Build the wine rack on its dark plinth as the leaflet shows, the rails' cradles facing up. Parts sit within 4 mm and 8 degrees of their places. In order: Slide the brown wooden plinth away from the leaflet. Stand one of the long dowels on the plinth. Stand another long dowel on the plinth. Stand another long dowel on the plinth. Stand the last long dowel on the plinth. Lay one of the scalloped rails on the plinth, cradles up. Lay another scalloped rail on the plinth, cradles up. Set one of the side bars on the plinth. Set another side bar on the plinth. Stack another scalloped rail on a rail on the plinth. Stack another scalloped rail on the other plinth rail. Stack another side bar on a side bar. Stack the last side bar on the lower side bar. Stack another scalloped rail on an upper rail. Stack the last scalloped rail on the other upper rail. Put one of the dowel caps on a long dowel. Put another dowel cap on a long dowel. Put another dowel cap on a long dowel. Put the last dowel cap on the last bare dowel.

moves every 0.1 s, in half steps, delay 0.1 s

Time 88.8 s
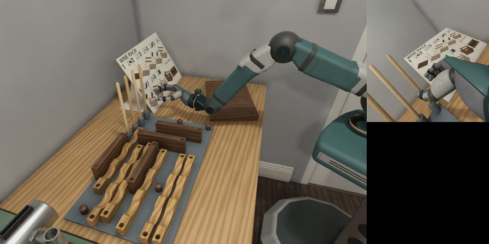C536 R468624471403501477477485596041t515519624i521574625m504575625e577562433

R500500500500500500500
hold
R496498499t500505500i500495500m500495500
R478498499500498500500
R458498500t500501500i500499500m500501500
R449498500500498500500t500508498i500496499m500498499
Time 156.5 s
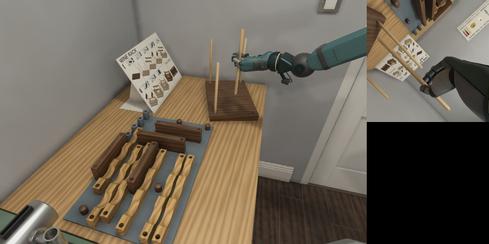C536 R553580465476502597404513476007t515534624i521557625m504555625e650527373

B474502459
R498500500 B480501467
B485501476
B491501485
R498500500
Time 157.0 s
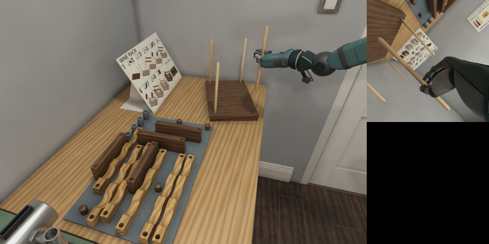C536 R574580470489502599401513489007t515534624i521557625m504555625e660527365

hold
hold
hold
hold
R502500500
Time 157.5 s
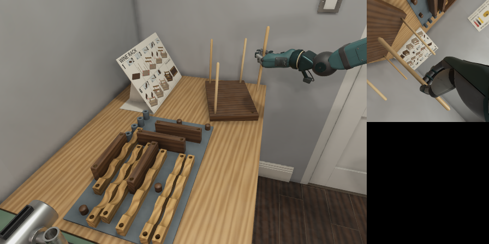C536 R574580470489502599401513489007t515534624i521557625m504555625e660527366

hold
hold
hold
R499524496 B500500500
R495552493500498500500
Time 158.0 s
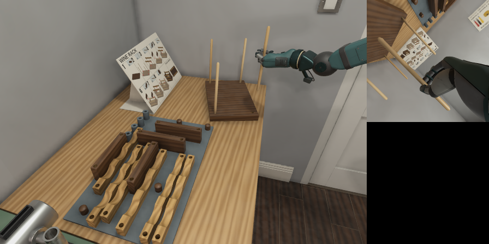C536 R574581470489502599401513489007t515534624i521557625m504555625e660527366

R491574491
R492582489500498502500
R493572491
R493554493500498500500
R497528495
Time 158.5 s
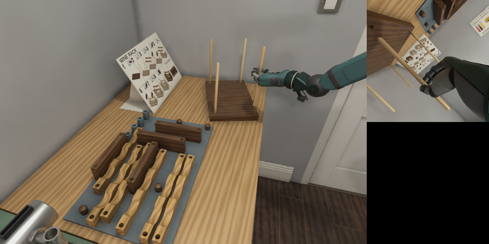C536 R572600468488502599402512488007t515534624i521557625m504555625e654533371

hold
R500500498
hold
R500502500
R503512496
R503524494
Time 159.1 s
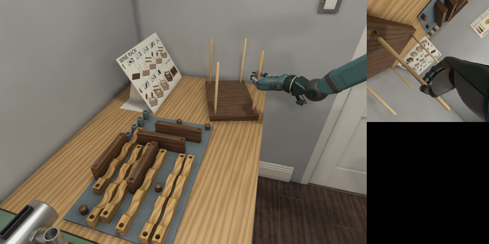C536 R572602467487502599402513487007t515534624i521557625m504555625e653535372

R500522498
R495516503
R497512504
R500512502
R502508500
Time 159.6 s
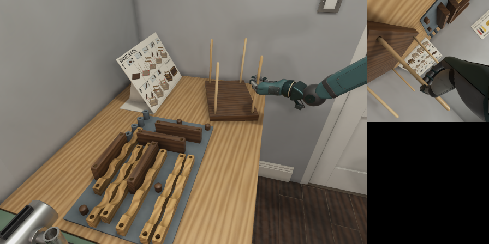C536 R572607467487502599402512487007t515534624i521557625m504555625e651537373

hold
hold
hold
R500510500498500500500
R500518500
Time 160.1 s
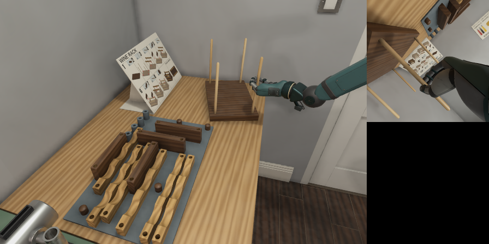C536 R572609467487502599402512487007t515534624i521557625m504555625e651538374

R500522500
R500518500
R500512500
hold
hold
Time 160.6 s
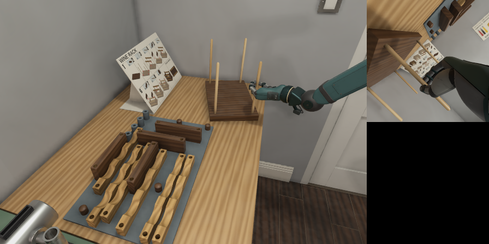C536 R572613467487503599402512487007t515534624i521557625m504555625e649540375

Rt500508498i500494498m500496498
Rt500503499i500498499m500499499
Rt500499500i500501500m500501500
Rt500497500i500503500m500503500
Rt500495500i500505500m500505500
Rt501490500i500511500m500513500
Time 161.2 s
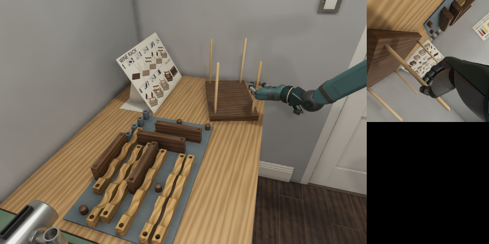C536 R572613467487503599402513487014t514530624i521560625m504558625e649540375

Rt501494500i500509501
hold
hold
hold
R503498496
R508496485
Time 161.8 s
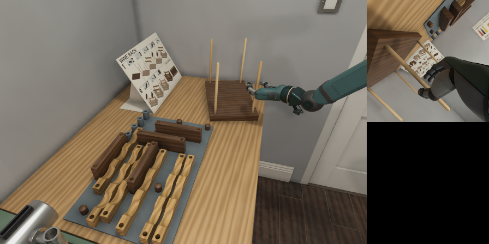C536 R572613467487503599402513487030t515524624i521569626m504569625e649540375

R515492470500498500500
R518488458
R521486453500498500500
R523488455500498500500
R520490465500498500500
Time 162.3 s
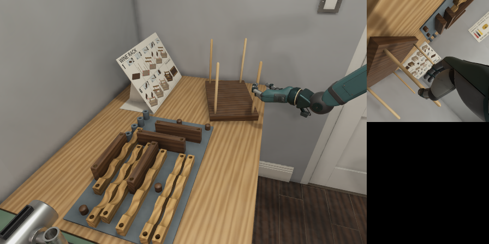C536 R576611457485503599402513485030t515524624i521569626m504569625e653533369

R511494481
R503498494
hold
hold
R488506486491498503500t500499500i500502500m500501500
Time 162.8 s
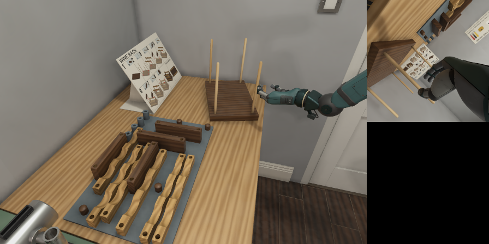C536 R578610454485503599402512484030t515524624i521569626m504569625e654531368

R472512469481496505500
R460514456475494506500
R453516448471494508500t500499500
R450518446467494507500
R448520444465494505500
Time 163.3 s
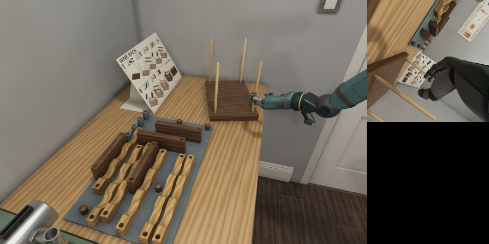C536 R568615442479525594403502478033t515523624i521571626m504570625e651530363

R448520444465496505500
R446520443465496505500
R444520441465498503500
R444520441465498503500
R444520441465500503500
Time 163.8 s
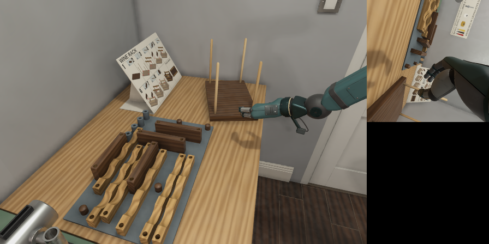C536 R553621427475553581403491477033t515523624i521571626m504570625e647531359

R442520441465502501500
R442520441466502499500
R443522439466504499500
R441522438466506499500
R441524438466506497500
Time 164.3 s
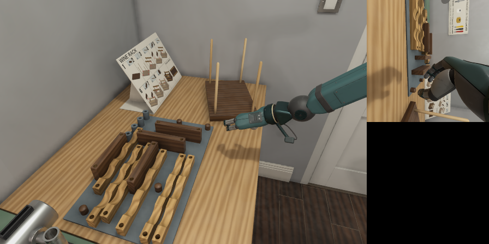C536 R540628412478575563403485483033t515523624i521571626m504570625e642534356

R441524438466508495500
R441522438466508495500
R439524438468510495500
R440524440469510493500
R451520448475510494500
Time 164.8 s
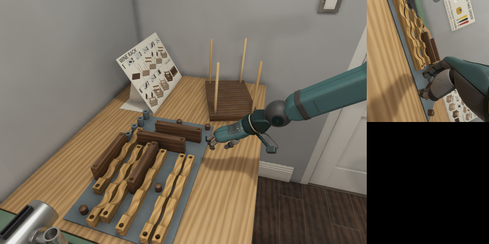C536 R523636394488593536401488497033t515523624i521571626m504570625e630546352

R464514460483508495500
R481506477490504498500
hold
hold
hold
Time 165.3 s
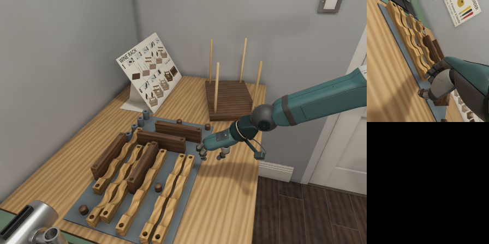C536 R518638388491596528401490502033t515523624i521571626m504570625e626550351

hold
R500500500 B498500495
B494500486
B489500474
B485500465
R502500502 B481501456
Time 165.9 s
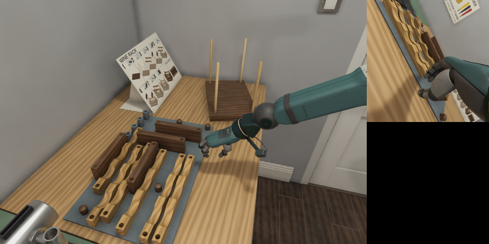C536 R521638393492596528401490505033t515523624i521571626m504570625e628550351

B477501447
R502498502 B474501440
R500498500500500500500 B471502434
B469502428
R502500500 B467502425
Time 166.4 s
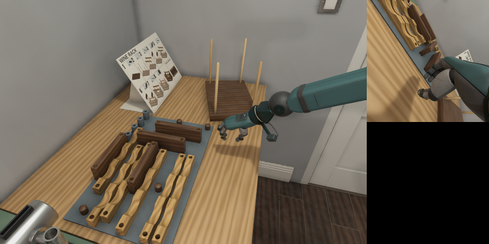C536 R544638418499596529405490529033t515523624i521571626m504570625e639550352

B466502422
R502500500 B465503419
B466503420
B467503424
B468502427
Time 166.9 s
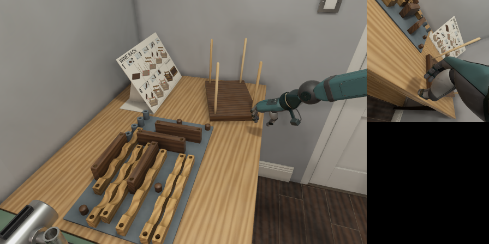C536 R581638439508596528418490556033t515523624i521571626m504570625e652550348

B469502431
B472502435
R500500500 B475502441
B479501450
B482501460
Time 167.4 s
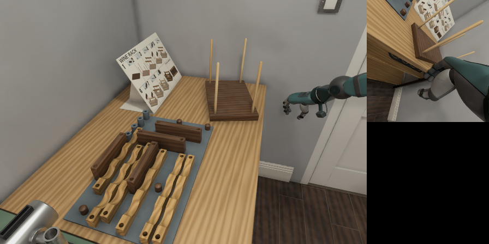C536 R614638448514596526434490574033t515523624i521571626m504570625e660550343

R500500500 B486501468
R500498500 B491501477
B495501488
R498500500 B497501499
B495501511
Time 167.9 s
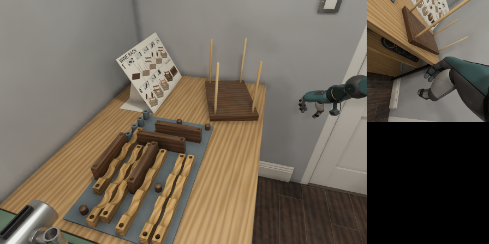C536 R626638449516596524440490580033t515523624i521571626m504570625e662550341

B490500525
R498498500 B484500540
R496498497 B478500552
R498500498 B474499562
R498500498 B471499572
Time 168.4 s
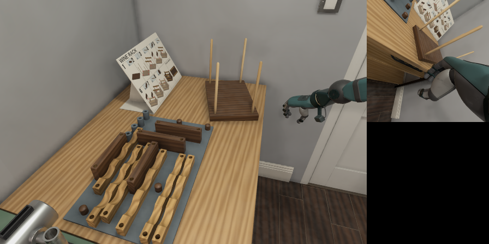C536 R597638436513596526431490572033t515523624i521571626m504570625e644550331

B469498578
R500498500 B467498581
B467498581
R500498498500500500500 B468498578
R500500498 B470498574
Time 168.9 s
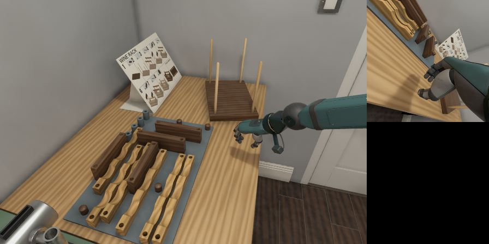C536 R546638400506596528415490552033t515523624i521571626m504570625e620550313

R502500500 B473498566
B477498556
B482499543
R502500502 B488499529
R504500503 B494499515
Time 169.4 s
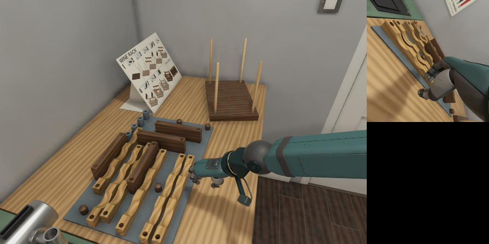C536 R507638357500596529406490532033t515523624i521571626m504570625e599550288

R504500503
hold
hold
hold
hold
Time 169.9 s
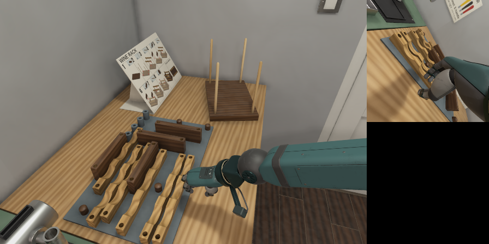C536 R506638354499596529405490530033t515523624i521571626m504570625e599550287

R483500507 B500500500
R463500515500498500500
R447502518
R440500521502496500500
R449498518
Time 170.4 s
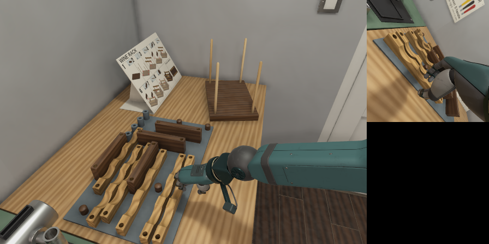C536 R499638357499596529405490529033t515523624i521571626m504570625e595557289

R462498512
R479498507
hold
hold
hold
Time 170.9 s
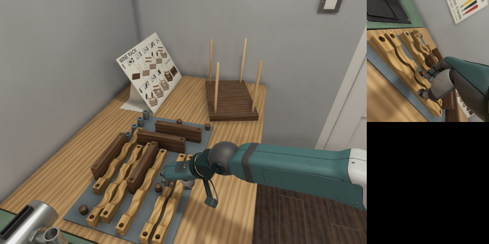C536 R490638360499596530404490528033t515523624i521571626m504570625e590569291

R500518500500500500500
R500534498
R500536498
R500528500
R500524500
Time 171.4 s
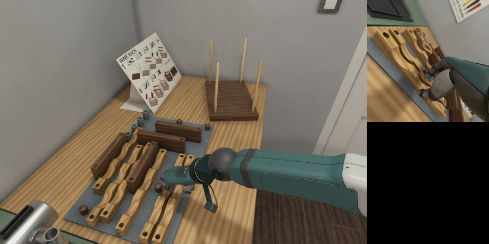C536 R490644359499596530404490528033t515523624i521571626m504570625e590573291

R500520500
hold
R502502500
R509502497
R515502494i501501500
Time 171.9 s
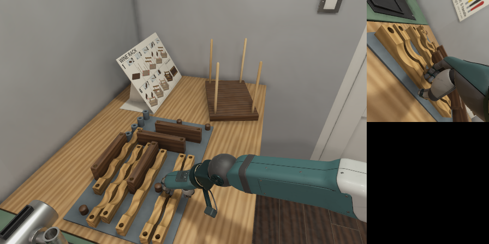C536 R490647359498595530404490528033t515523624i521570625m504570625e589574292

R519500495
R519500495
R513502496500500500500i500497499
R506502499i500496499
R500496500
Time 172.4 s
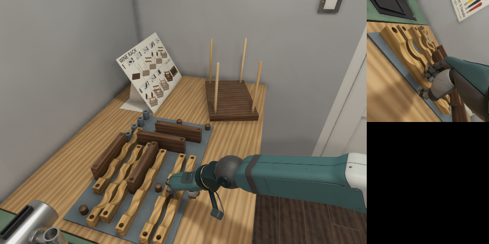C536 R494647358498595530405489528035t515523624i521574626m504570625e591567291

R498492502i500494499
R493492503i500495500
R491494505
R493498503i500500501
Ri500502500
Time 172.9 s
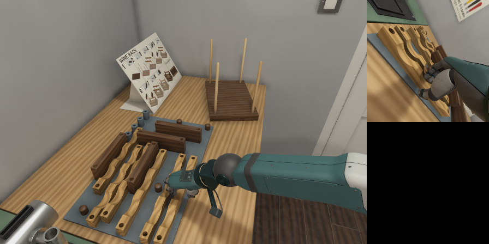C536 R492646359498595530404490528032t515523624i521568625m504570625e591569291

hold
hold
R492504501498502502500i500501500
R488508502
R494514501498502502500
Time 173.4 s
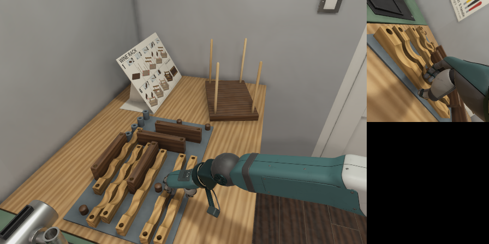C536 R491646359498596529405489529033t515523624i521570625m504570625e590570291

R504516499
R511516496
R513514494500500500500
R511508496
hold
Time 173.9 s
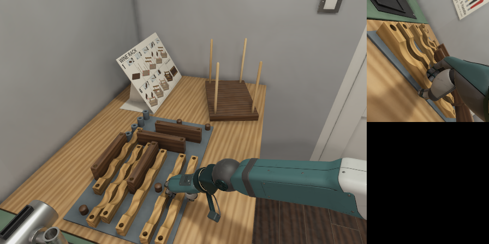C536 R493650358498596529405489530034t515523624i521571625m504571625e590570291

Rm501500500
Rt500505500i499500500
hold
hold
Rt500504500
Ri501500500
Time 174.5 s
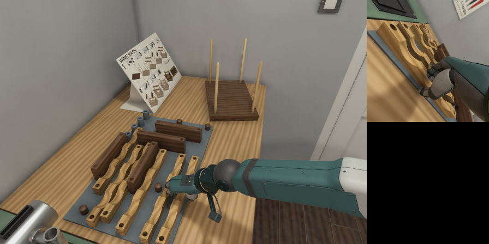C536 R493650358498596528405489530029t515528624i521571625m505571625e590570291

Rt500503500
Rt500503500
R500500500t500503500
Rt500503500
Rt500503500
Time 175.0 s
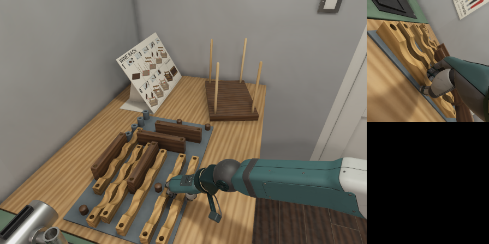C536 R493650358498596528405489530025t515532624i521572625m505571625e590570291

Rt500503500
Rt500499500
Rt500507497i499494499m500497499
Rt501516494i499489497m500494498
Rt502521491i499485496m500492497
Rt502520493
Ri500487497m500493498
Rt502519493
hold
R500494500
R500474500
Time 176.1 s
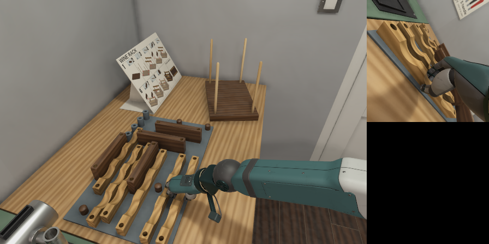C536 R493650358498596528405489530019t515536624i521569625m505570625e590570291

R500448500
R501434496
R498428490
R490426472500496500500
R483426453500492498500
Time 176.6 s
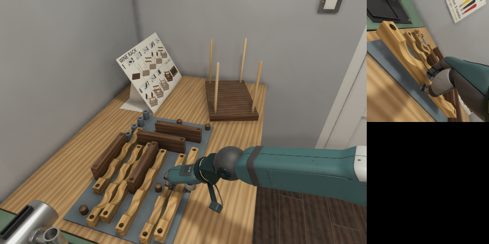C536 R492637357498596528405489529019t515536624i521569625m505570625e592564290

R477426440500490498500
R476424434500490500500
R474424429498490500500
R475424427498490498500
R472426429500488498500
